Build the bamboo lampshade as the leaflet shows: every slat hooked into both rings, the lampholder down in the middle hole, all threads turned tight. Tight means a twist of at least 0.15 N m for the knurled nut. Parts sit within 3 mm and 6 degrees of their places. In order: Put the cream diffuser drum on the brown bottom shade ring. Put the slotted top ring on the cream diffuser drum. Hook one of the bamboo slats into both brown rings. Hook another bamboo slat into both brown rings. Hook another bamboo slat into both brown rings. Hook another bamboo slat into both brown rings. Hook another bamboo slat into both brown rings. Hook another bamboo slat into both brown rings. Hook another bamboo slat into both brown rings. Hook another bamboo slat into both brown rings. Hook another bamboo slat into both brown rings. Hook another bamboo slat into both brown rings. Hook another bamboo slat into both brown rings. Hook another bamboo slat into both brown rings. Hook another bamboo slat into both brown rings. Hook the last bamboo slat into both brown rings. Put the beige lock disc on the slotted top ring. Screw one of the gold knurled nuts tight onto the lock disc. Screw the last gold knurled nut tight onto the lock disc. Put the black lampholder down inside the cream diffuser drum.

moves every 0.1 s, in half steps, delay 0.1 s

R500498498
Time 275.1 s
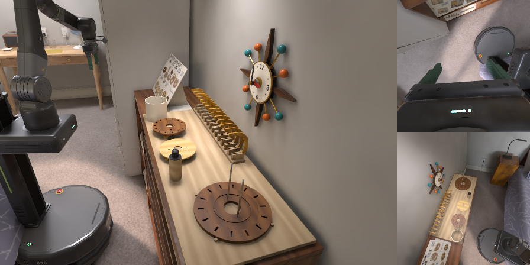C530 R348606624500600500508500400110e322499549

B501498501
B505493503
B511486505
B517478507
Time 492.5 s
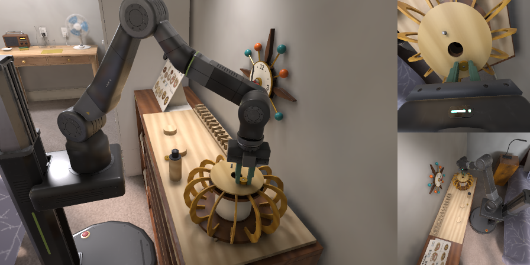C530 R538622391500600500598500482022e466516427

R496498501500604502500
R496498501500604500500
R496498501500604500500
R496498501500604502500
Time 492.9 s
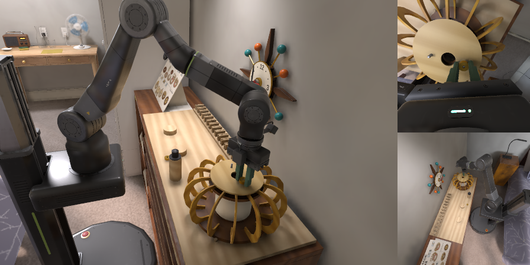C530 R538622391501600500557500418022e466516427

R496498501500604502500
R496498501500604500500
R496498501500604500500
R496498501502604500500
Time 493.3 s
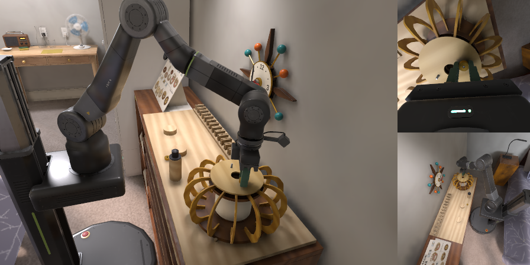C530 R538622391500600500473500404022e466516427

R496498501502604500500
R496498501500606500500
R496498501500606500500
R496498501502604500500
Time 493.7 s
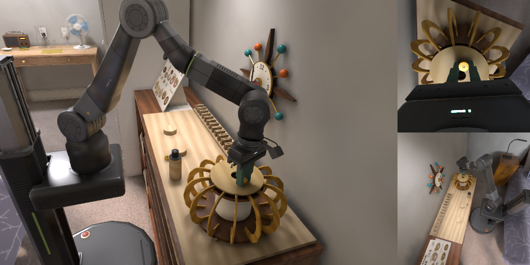C530 R538622391500600500418500443022e466516427

R496498501500604500500
R496498501500604500500
R496498501500604500500
R496498501500604500500
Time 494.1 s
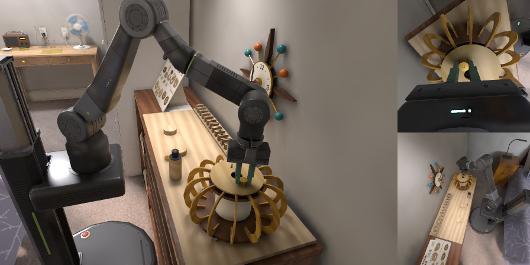C530 R538622391500600500404500527022e466516427

R498498502500604500500
R498498502500604500500
R498498502500604500500
R498498502500604500500
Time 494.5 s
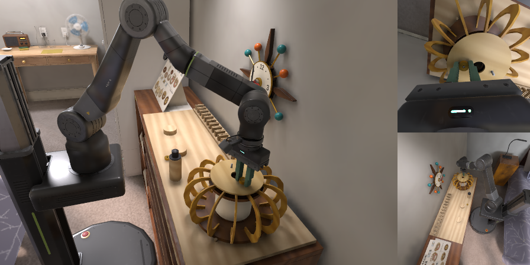C530 R538622391500600500443500582022e467516427

R498498502500596500500
R498498502500560500500
R498498502500522500500
hold
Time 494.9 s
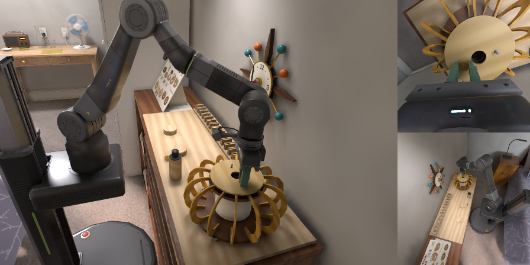C530 R538622391500600500503500600022e467516427

hold
R498498502500500500510
hold
hold
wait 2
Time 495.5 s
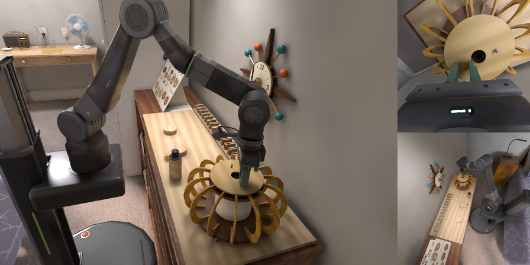C530 R538622391500600500505500600032e467516427

hold
R496498501500492500500
R496498501500456500500
R498498502500418500500
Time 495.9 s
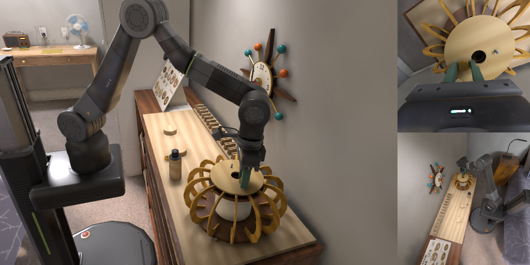C530 R538622391500600500491500600032e467516427

R498496502500400500500
R498496502500396500500
R498498502500396498500
R498498502500396500500
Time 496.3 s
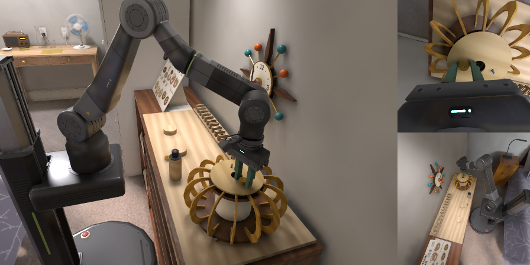C530 R538622391500600500425500566032e467516427

R496498501500396500500
R498498502500396500500
R498498502500396500500
R498498502500396500500
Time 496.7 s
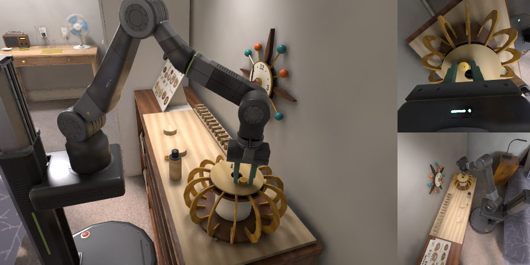C530 R538622391500600500400500503032e467516427

R496496501500396500500
R496496501500396500500
R498498502500396500500
R498498502500396500500
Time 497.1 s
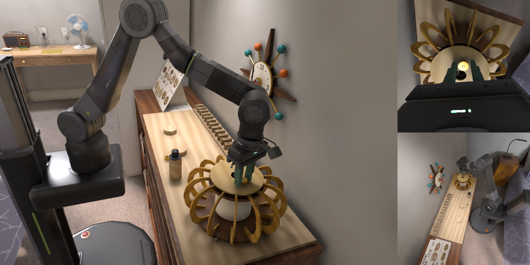C530 R538622391500600500427500432032e466516427

R498498502500394500500
R498498502500394500500
R498498502500396500500
R498498502500396500500
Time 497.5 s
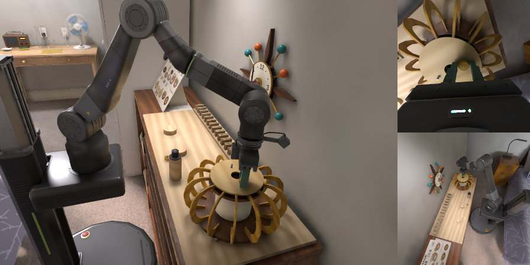C530 R538622391500600500507500400032e467516427

R496496501500396500500
R496498501500396500500
R498498502500396498500
R498498502500396498500
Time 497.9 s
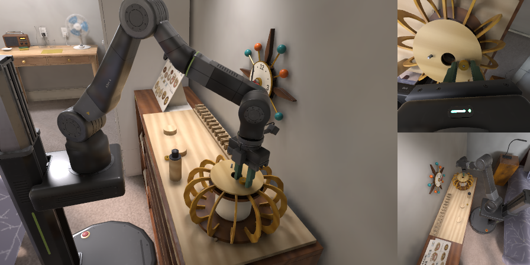C530 R538622391500600500576500434032e467516427

R498496502500396500500
R498496502500396500500
R498498502500396500500
R496498501500396498500
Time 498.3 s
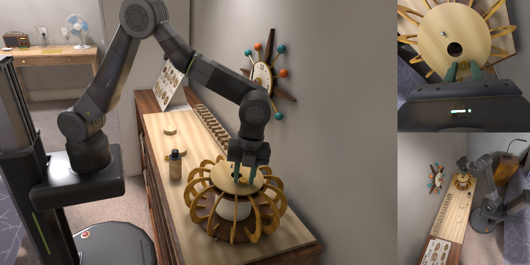C530 R538622391500600500600500507032e467516427

R496498501500396498500
R498498502498402500500
R498498502498438500500
R498498502
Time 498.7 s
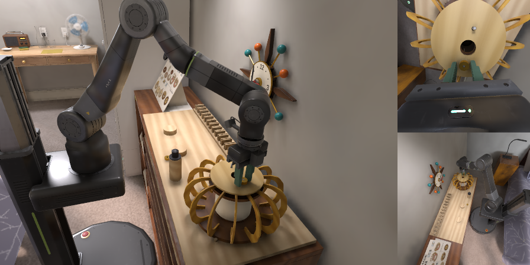C530 R538622391500600500577500564032e467516427

hold
R498498502500500500468
hold
hold
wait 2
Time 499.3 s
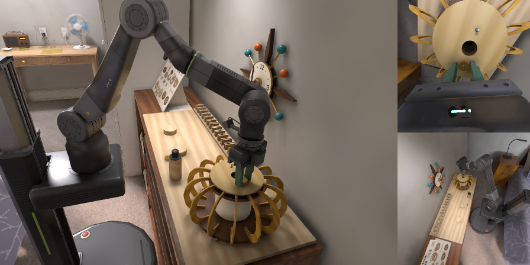C530 R538622391500600500574500567032e467516427

hold
R496498501500508500500
R496498501500544500500
R496498501500582500500
